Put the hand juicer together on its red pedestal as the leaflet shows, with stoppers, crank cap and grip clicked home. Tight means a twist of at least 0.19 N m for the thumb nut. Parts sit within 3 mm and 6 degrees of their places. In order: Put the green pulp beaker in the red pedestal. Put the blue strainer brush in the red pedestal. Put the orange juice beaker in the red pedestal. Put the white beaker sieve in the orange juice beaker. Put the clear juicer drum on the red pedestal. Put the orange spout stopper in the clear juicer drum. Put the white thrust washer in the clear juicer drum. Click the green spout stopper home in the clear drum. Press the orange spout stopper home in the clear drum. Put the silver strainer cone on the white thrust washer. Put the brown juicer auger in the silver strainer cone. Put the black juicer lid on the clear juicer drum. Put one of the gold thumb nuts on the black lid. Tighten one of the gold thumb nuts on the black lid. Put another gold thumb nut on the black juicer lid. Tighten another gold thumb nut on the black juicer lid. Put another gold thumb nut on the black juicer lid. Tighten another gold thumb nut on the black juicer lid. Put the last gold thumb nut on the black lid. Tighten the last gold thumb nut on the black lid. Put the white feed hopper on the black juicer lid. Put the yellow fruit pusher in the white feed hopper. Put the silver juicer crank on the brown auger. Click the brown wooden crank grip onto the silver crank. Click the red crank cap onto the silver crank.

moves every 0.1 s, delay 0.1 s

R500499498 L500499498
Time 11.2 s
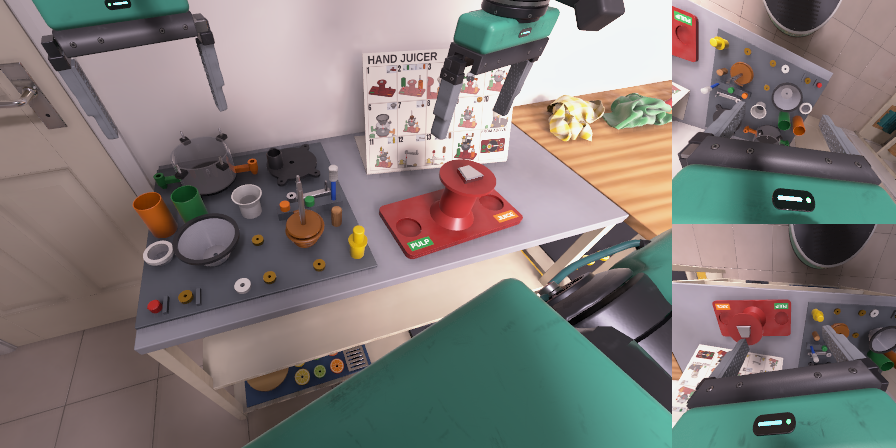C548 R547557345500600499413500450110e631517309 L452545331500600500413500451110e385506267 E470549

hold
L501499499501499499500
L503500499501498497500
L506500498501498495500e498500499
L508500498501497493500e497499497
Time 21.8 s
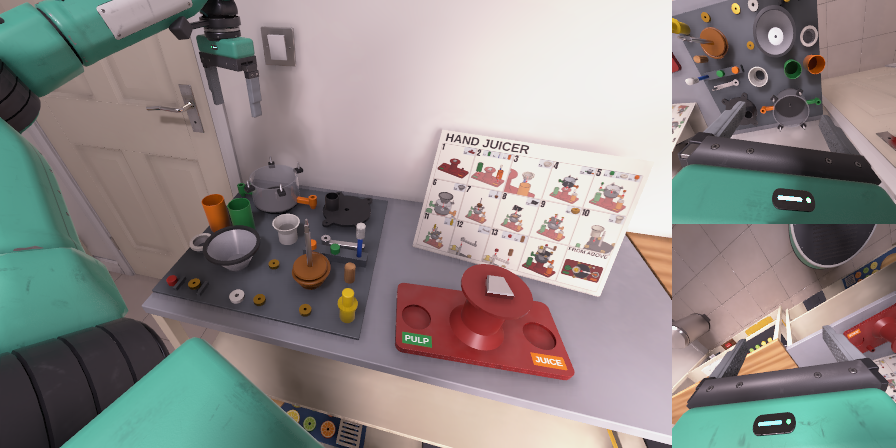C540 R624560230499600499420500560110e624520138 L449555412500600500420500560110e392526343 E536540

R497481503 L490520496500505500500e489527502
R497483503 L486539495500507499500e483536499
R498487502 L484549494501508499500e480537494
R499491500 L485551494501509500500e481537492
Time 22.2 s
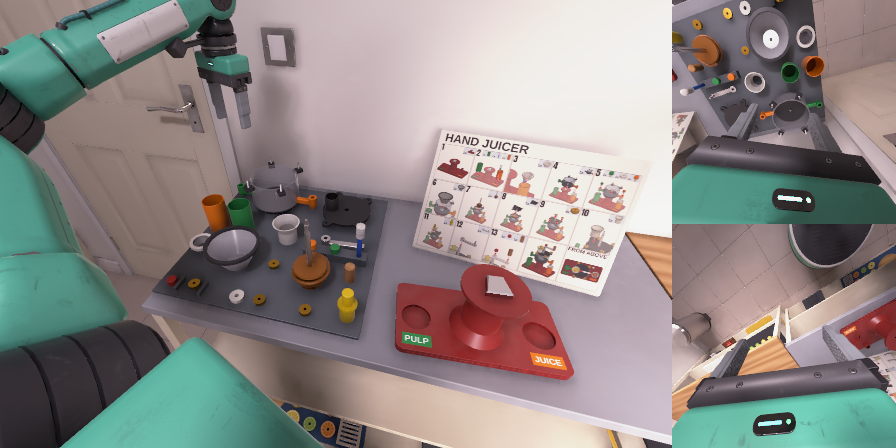C540 R623552231499600499420500560110e622514140 L445567410501600500425500567074e385540341 E536540

R500493499 L487552494500509500500
R500496499 L490553495500509499500
L493551497501509499500
L496546497501508499500
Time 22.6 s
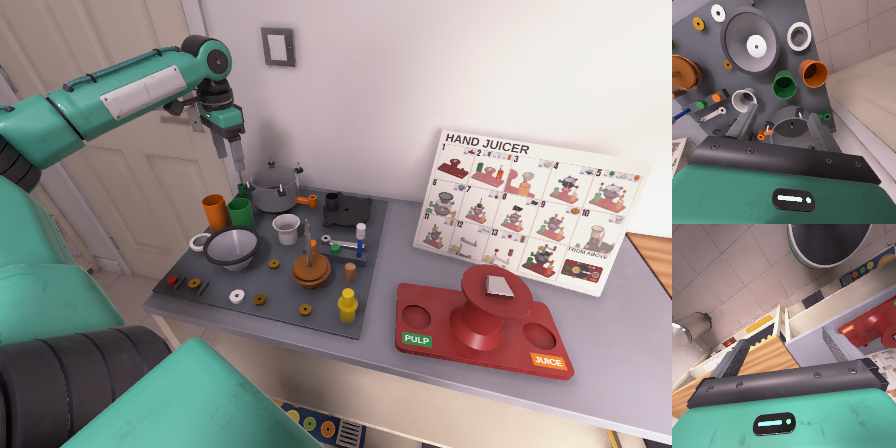C540 R623550232499600499420500560110e621512140 L440589409501600501434500575074e380551339 E536540

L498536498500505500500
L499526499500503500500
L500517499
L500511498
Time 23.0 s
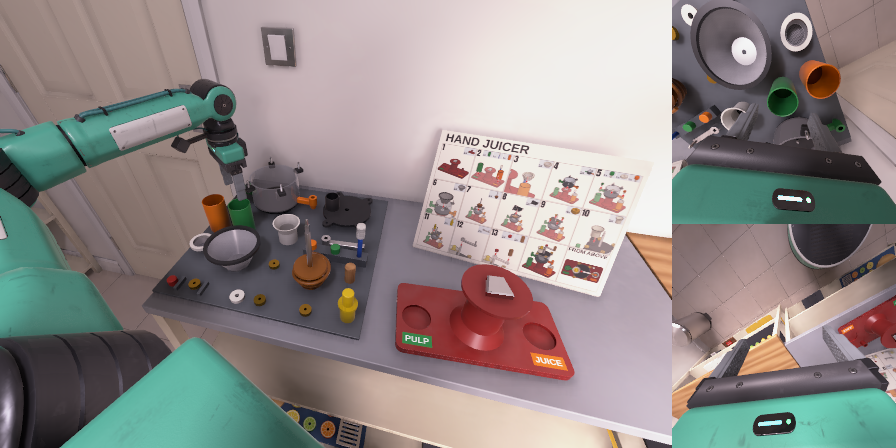C540 R623550232499600499420500560110e621512140 L439607409501600501441500581074e378555337 E536540

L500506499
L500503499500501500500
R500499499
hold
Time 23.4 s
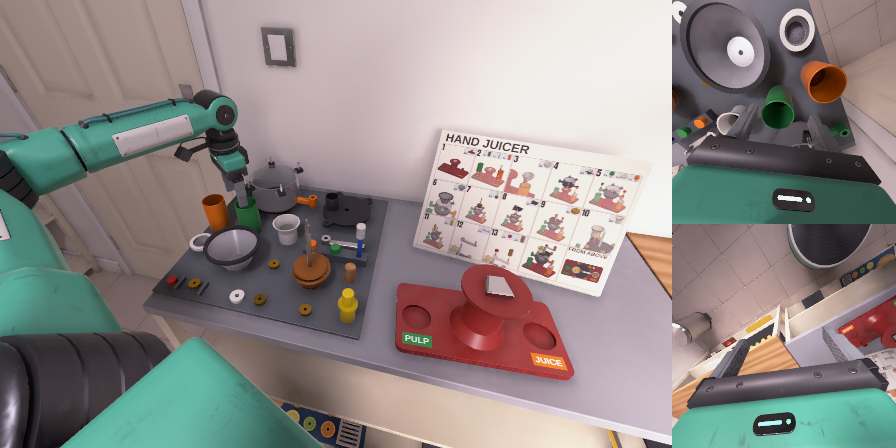C540 R623550232499600499420500560110e621512140 L439610409501600501442500581074e378556337 E536540

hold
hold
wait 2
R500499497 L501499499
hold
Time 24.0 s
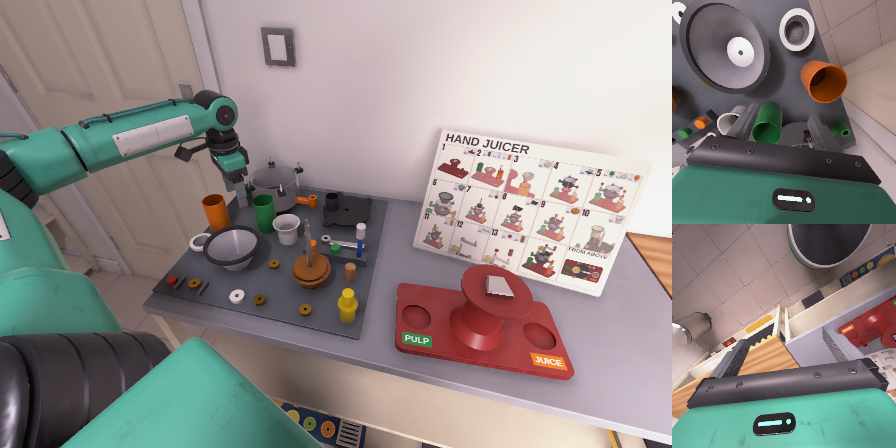C540 R623550232499600499420500560110e621512141 L439610409501600501442500581074e378556337 E536540

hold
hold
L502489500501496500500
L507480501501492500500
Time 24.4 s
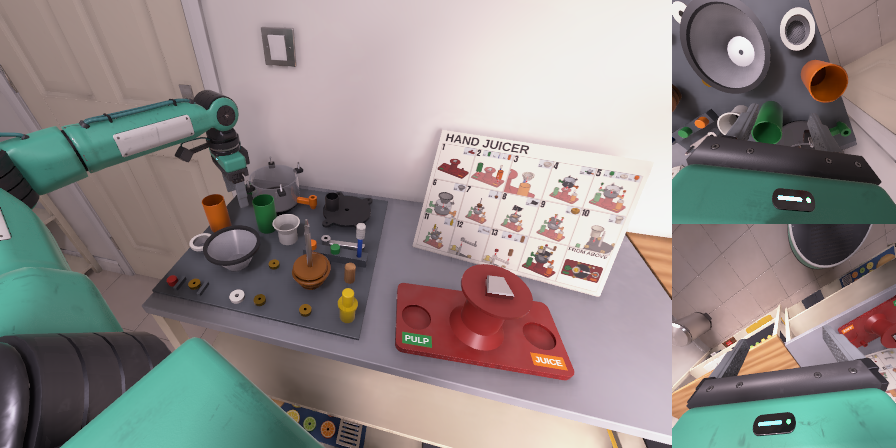C540 R623550231499600499420500560110e621513140 L439609409501600501441500581074e378555337 E536540

L522482505500485500500
L535490508500479500500
L532500508500481500500
L521509505500486500500
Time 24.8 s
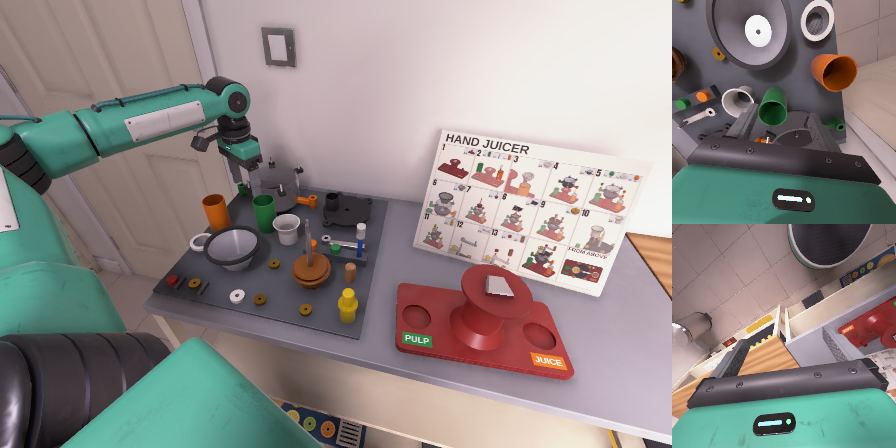C540 R623550231499600499420500560110e621513140 L450603412501600501423500564074e386549344 E536540

R498499498 L510511502500493499500
L503510500500498499500
L499507499
L500504499
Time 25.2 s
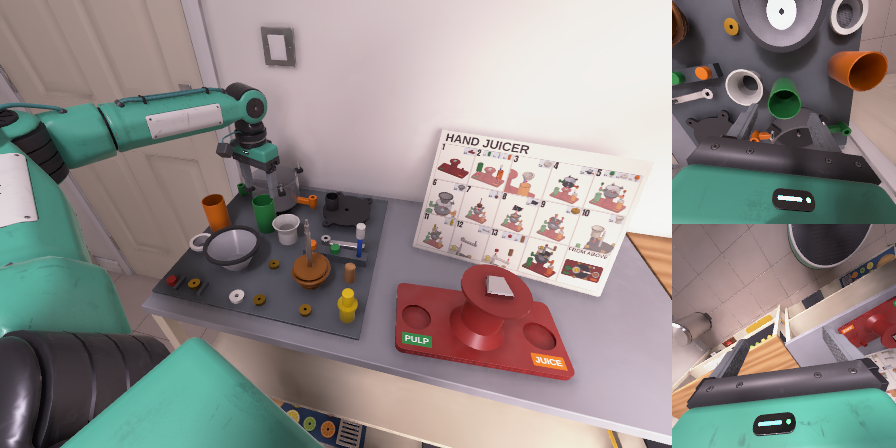C540 R623550231500600500420500560110e621513140 L454608413502600501417501556074e388548346 E536540

L500501499
hold
hold
L500508498e500507501
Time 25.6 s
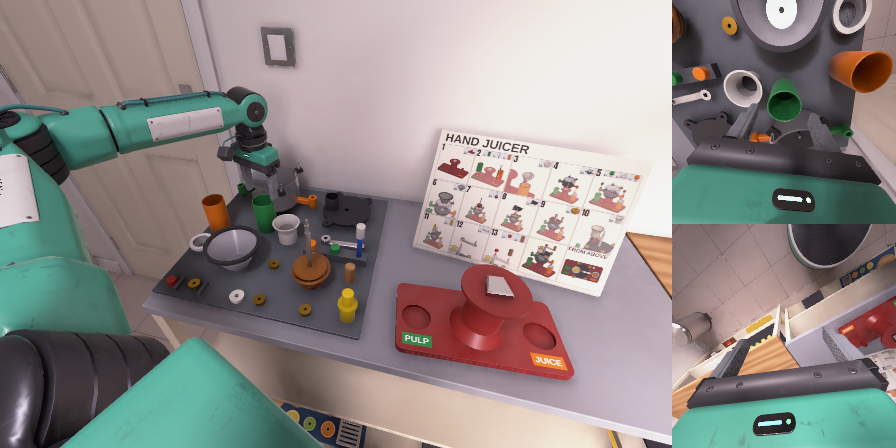C540 R623550231499600499420500560110e621513140 L454609413502600501417501556074e388549346 E536540

L500518498501500500500e500510501
L499522499e500508501
L499520499
L499515499
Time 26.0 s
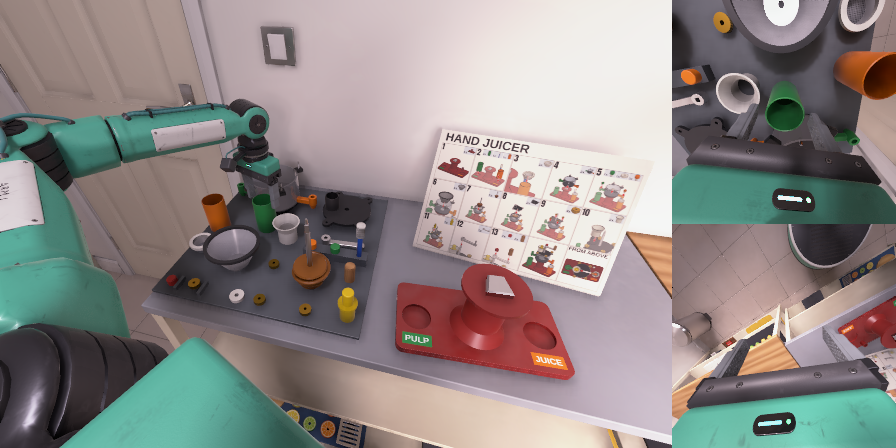C540 R623550231499600499420500560110e621513140 L454618413502600502417500556074e388552346 E536540

L500510499
L500505499
L500503499
hold
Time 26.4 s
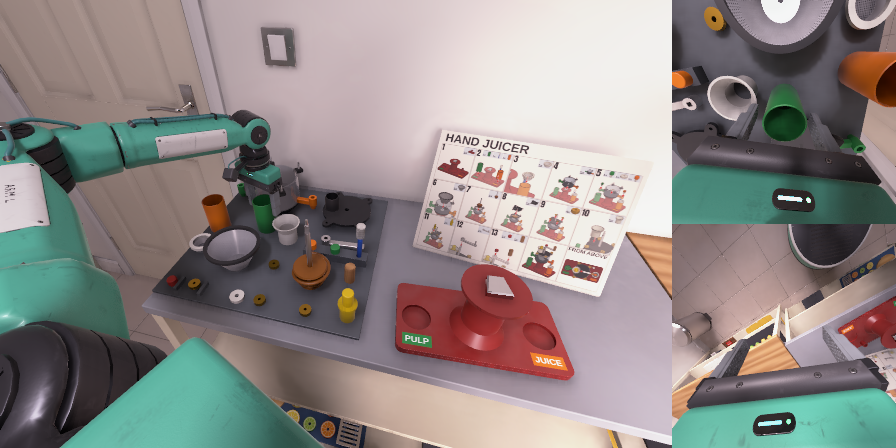C540 R623550231499600499420500560110e621513140 L454622413502600502417500556074e388553346 E536540

L500500499
hold
hold
L500499499500500500472
hold
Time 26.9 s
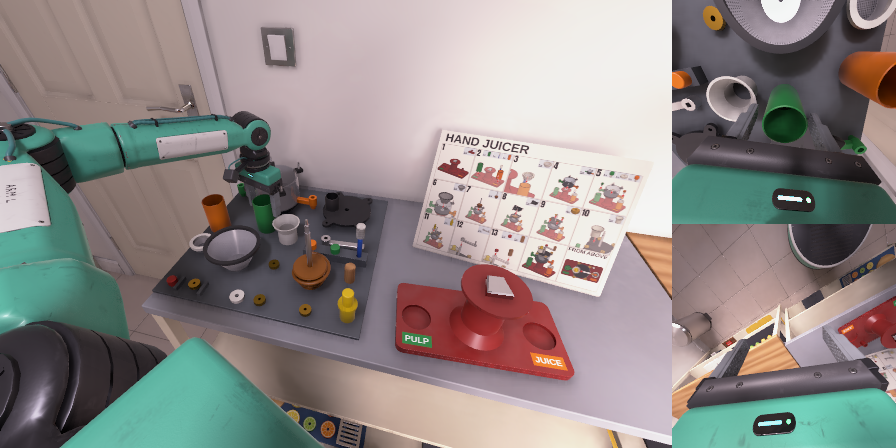C540 R623550231499600499420500560110e621513140 L454622413502600502417500556074e388553346 E536540

hold
hold
L499497499
L499488499
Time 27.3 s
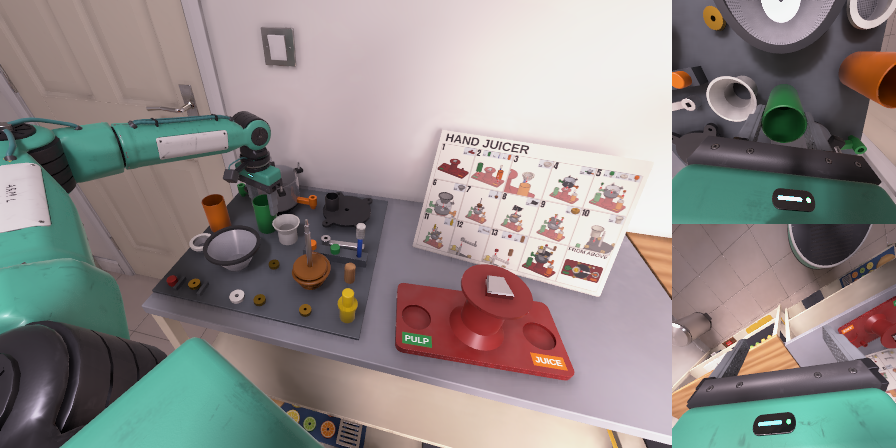C540 R623550231499600499420500560110e621513140 L454622413502600502417500556055e388553346 E536540

L500477499
L502464497
L505455494
L518461483500501500500e504489502
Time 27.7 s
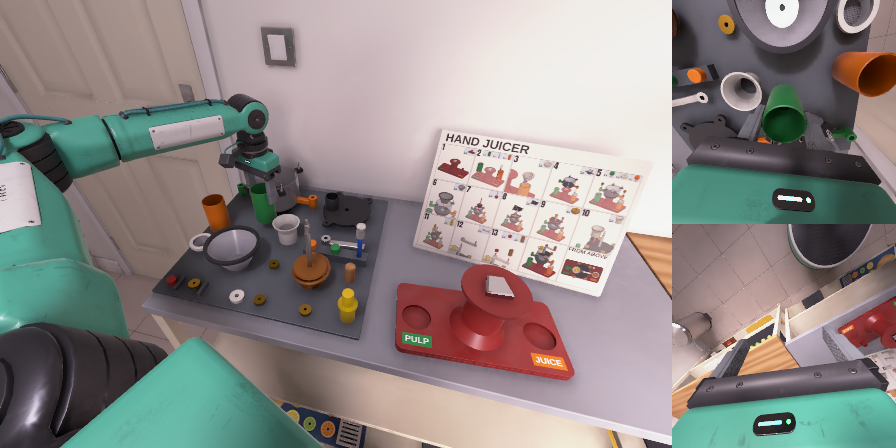C540 R623550231499600499420500560110e621513140 L455610412502600502417501556055e387552346 E536540

L533473472500502501500
L542483465500503501500
L545490463500505500500
L545493462499505499500e517488511
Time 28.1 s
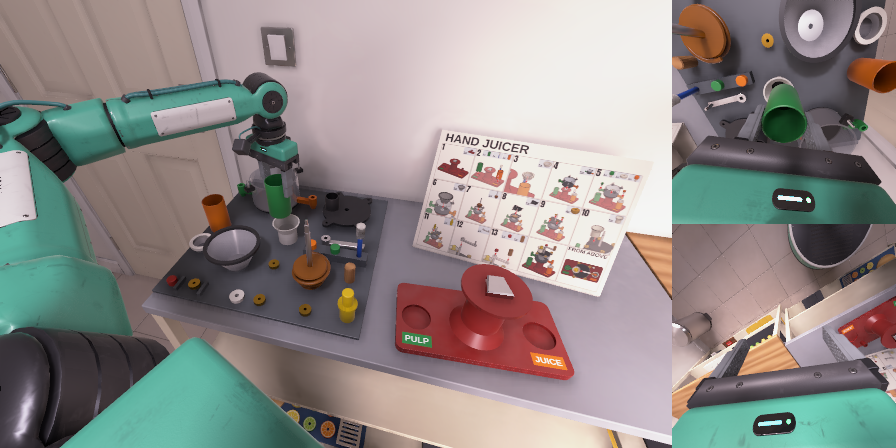C540 R623550231499600499420500560110e621513140 L469600399501600502420499559055e390548347 E536540

L545493462499505499500e520485512
L545492462500505500500e525485514
L546492461500505500500e528486515
L545493462499505499500e530484514
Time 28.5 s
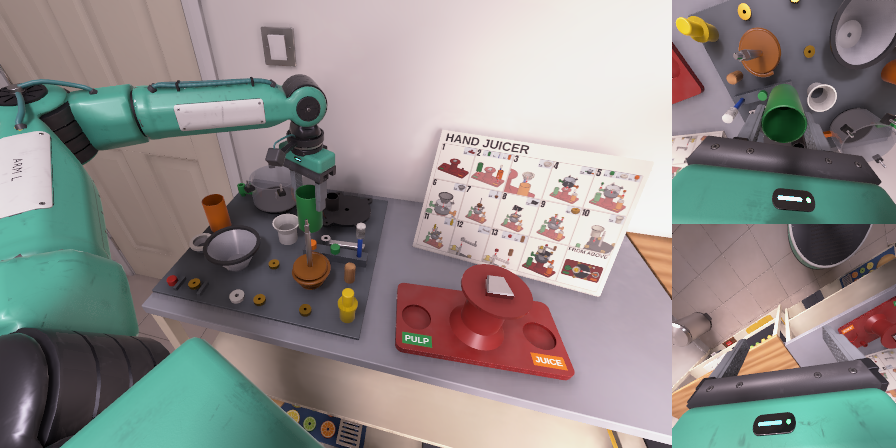C540 R623550231499600499420500560110e621513140 L492596380501600502425499566055e402540354 E536540

L545493462499505499500e535482514
L545492462500505500500e539482514
L545492462500505500500e542483513
L545493463499505499500e544483511
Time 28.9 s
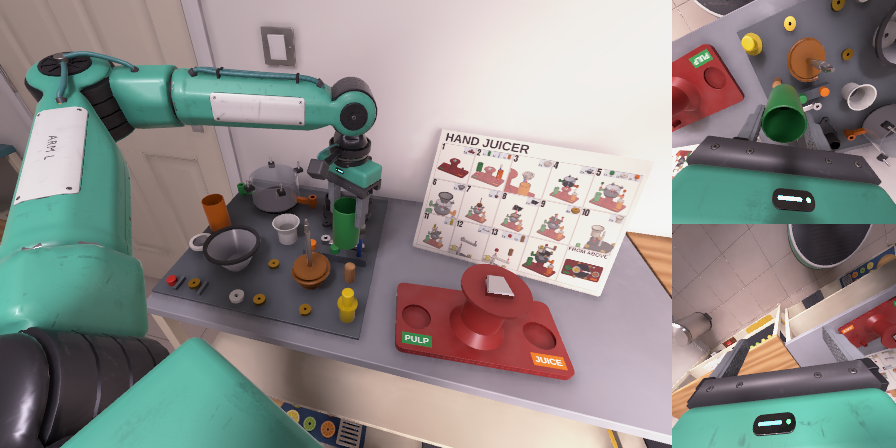C540 R623550231499600499420500560110e621512140 L512593363501600501430500572055e418532360 E536540

L545493463499505499500e546483509
L545493463500505499500e549485507
L544495463500504500500e551487505
L542505465500503499500e551491503
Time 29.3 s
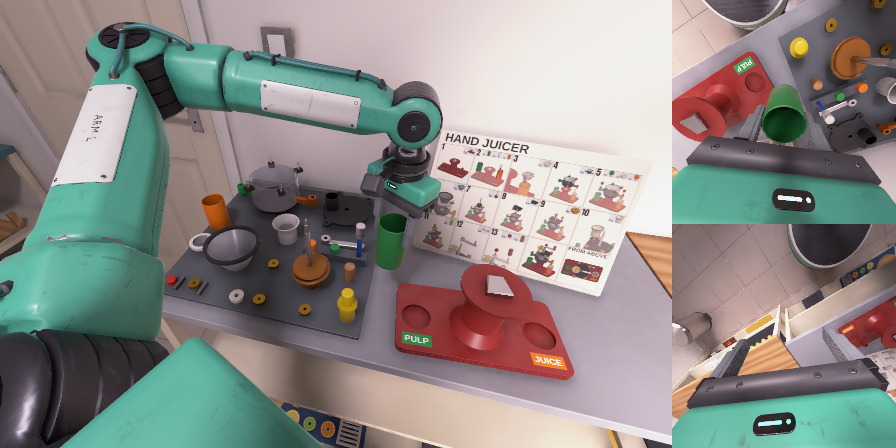C540 R623550231499600499420500560110e621513140 L529591348501600501435500576055e434527362 E536540

L536519470500502499500
L522536481
L508546492
L500542499e509519506
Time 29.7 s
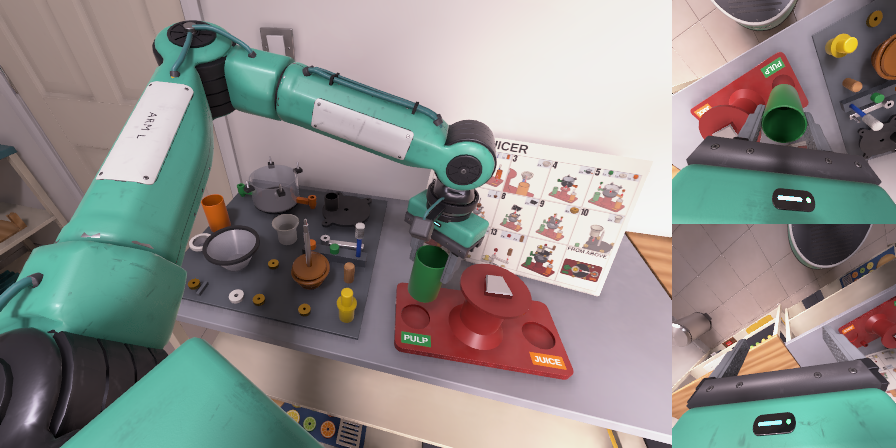C540 R623550231499600500420500560110e620513140 L542602338501600501437500578055e453526364 E536540

L498531501e506513504
L498520500
L499512499
L499508500
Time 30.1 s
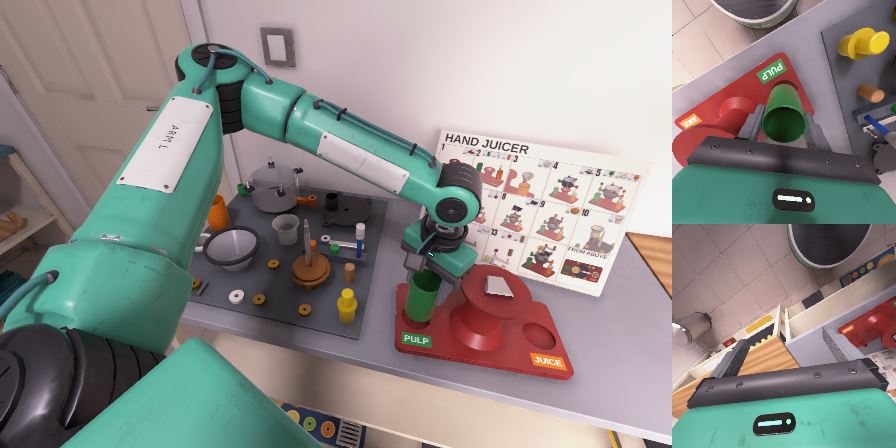C540 R623550231499600500420500560110e621513140 L542615337501600501437500578055e457533365 E536540

L499504500
hold
L498500500
hold
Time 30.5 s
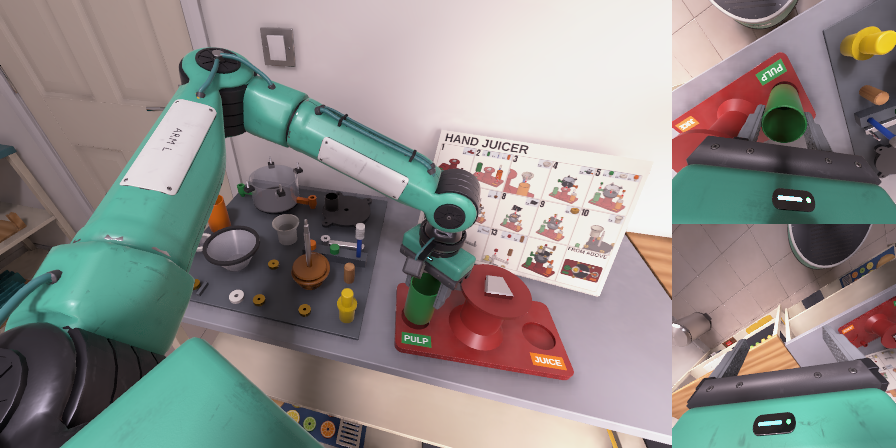C540 R623550231499600500420500560110e621513140 L542617337501600501437500577055e457534366 E536540

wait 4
L498499500
hold
hold
hold
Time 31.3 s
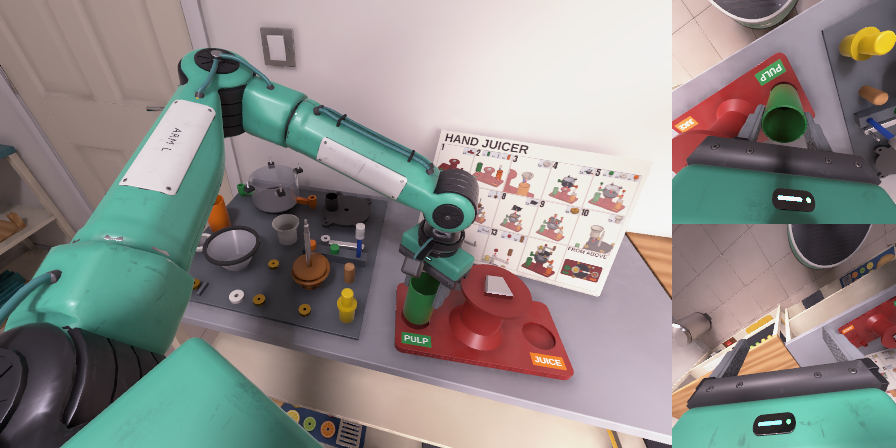C540 R623550231499600500420500560110e621513140 L542617338501600501437500578055e457535366 E536540

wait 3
L499504500
L500509501
L500510501
L499508500500501499500
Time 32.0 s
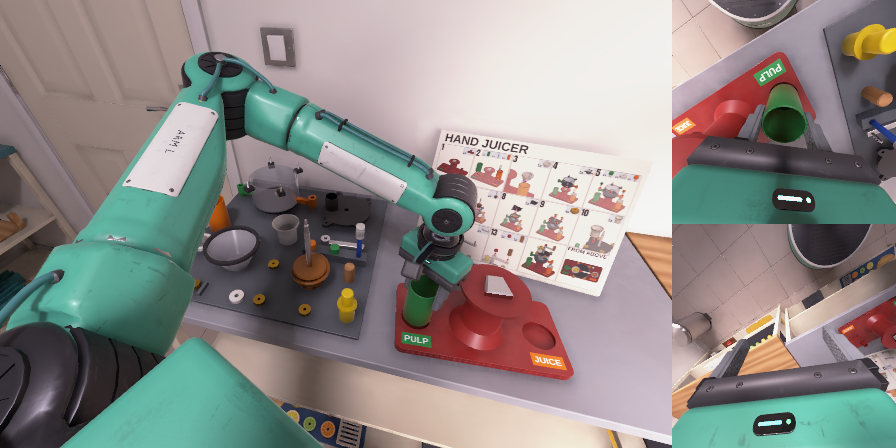C540 R623550231499600500420500560110e621513140 L542620338501600501437500577055e458536366 E536540

L499505500
L498504500500500500500
L499502499
L499500499
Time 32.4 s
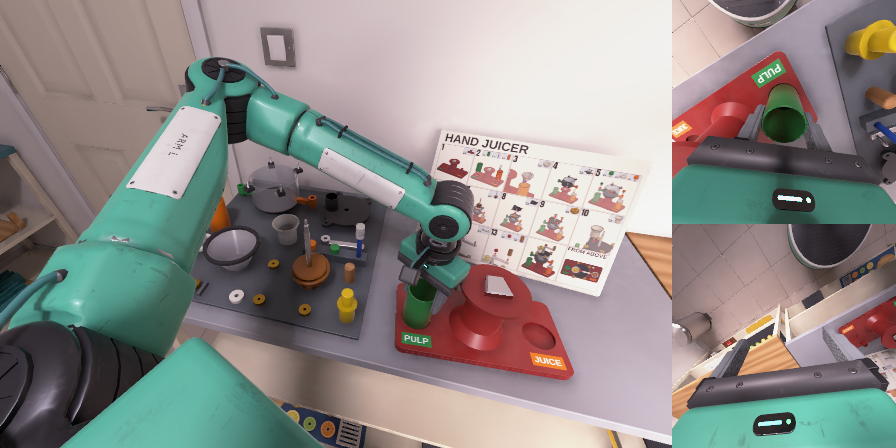C540 R623550231499600500420500560110e621513140 L542622338502600501437501578055e458538366 E536540

hold
hold
L499500499500500500514
hold
hold
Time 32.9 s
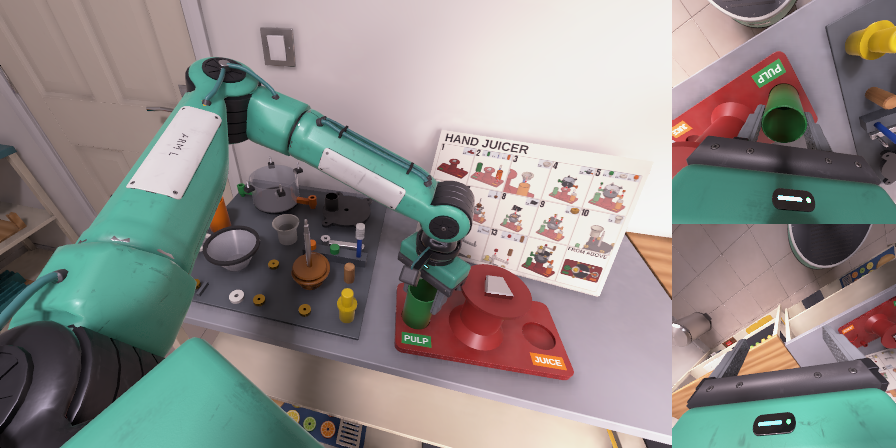C540 R623550231499600500420500560110e621513140 L542622338502600501437500578056e458538366 E536540

hold
L499493500
L499483500
L495473505e490486497
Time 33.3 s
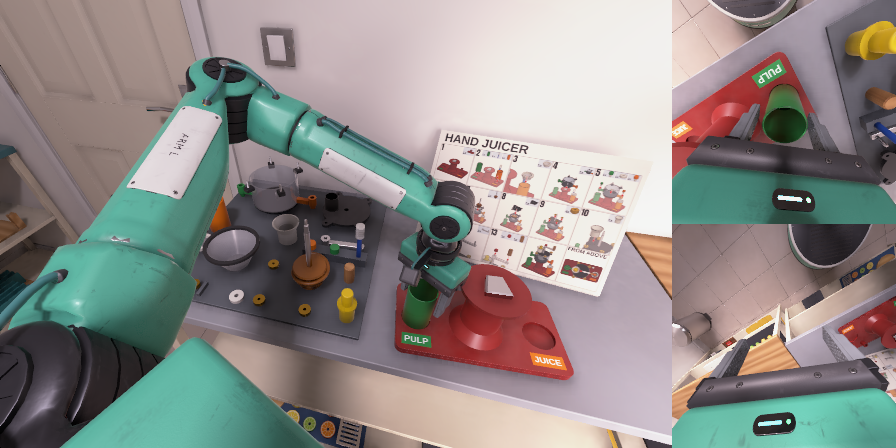C540 R623550231499600500420500560110e621513140 L542621338502600501437500578069e457536366 E536540

L489464514500498500500e480483496
L481466525499497500500e469489497
L472475538499497500500e461497497
L466482546500496500500e457503497
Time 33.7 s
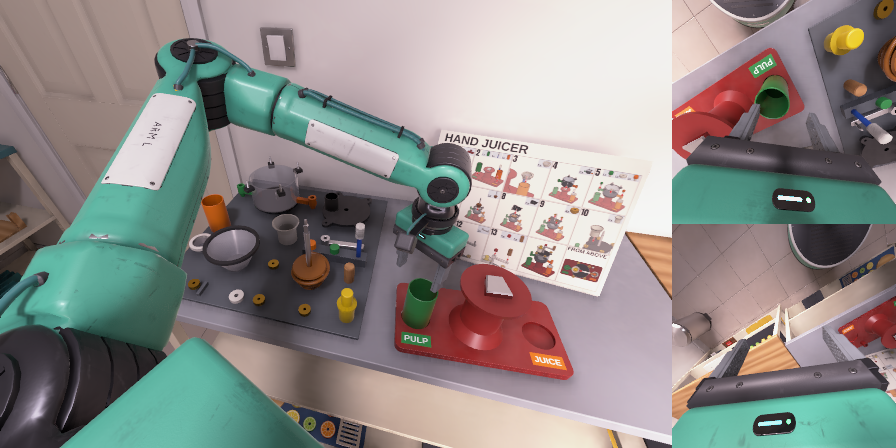C540 R623550231499600500420500560110e620513140 L538608344502600500436501576069e449531365 E536540

L465485548500496500500e460505496
L467485546500496500500e465504495
L468485544501496501500e471503494
L473490537501497501500e479503495
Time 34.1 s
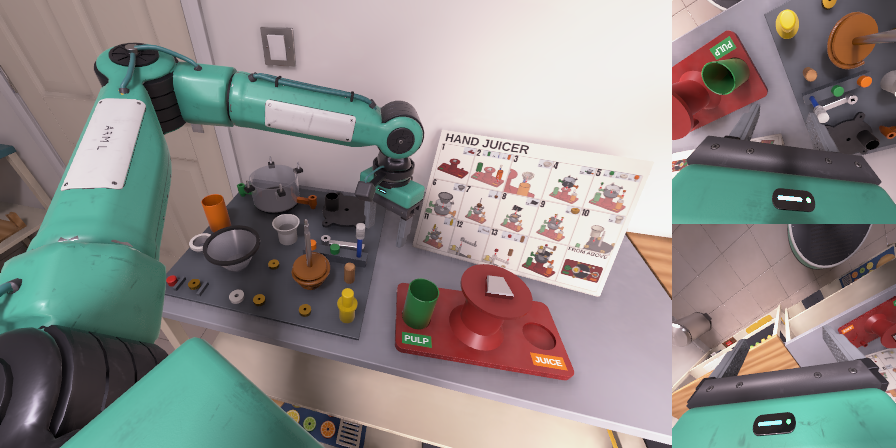C540 R623550231499600500420500560110e621513140 L522600368502600500431502572069e427533362 E536540

L481500526
L489507515500499500500
L495510506
L499509501
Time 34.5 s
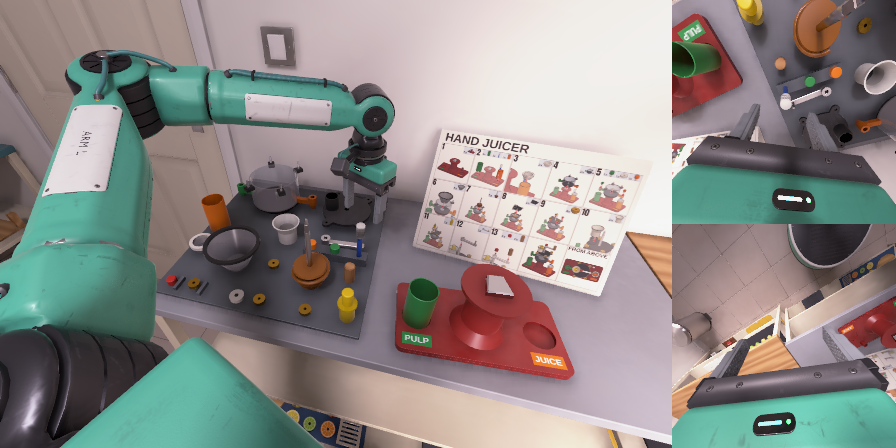C540 R623549231499600500420500560110e621513140 L515600378502600500429502570069e423535362 E536540

L500506499
L500503499
L499501499
hold
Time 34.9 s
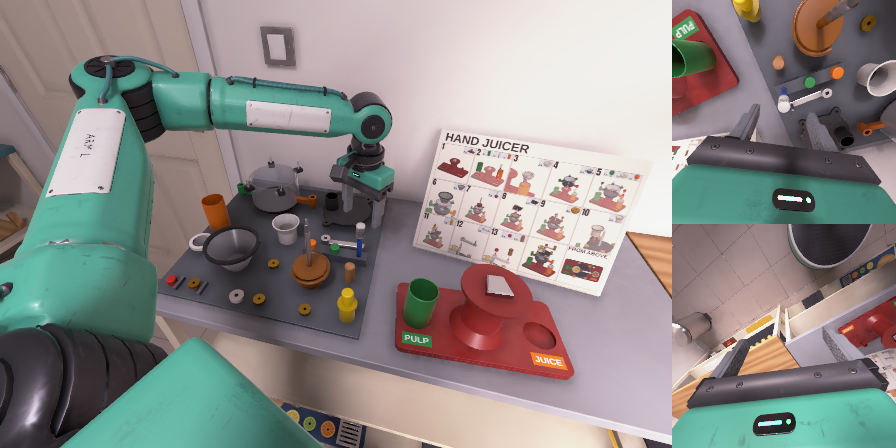C540 R623550231499600500420500560110e621513140 L515603378502600500429501570069e423536362 E536540

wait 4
L500499499
hold
hold
hold
L499508499501500500469
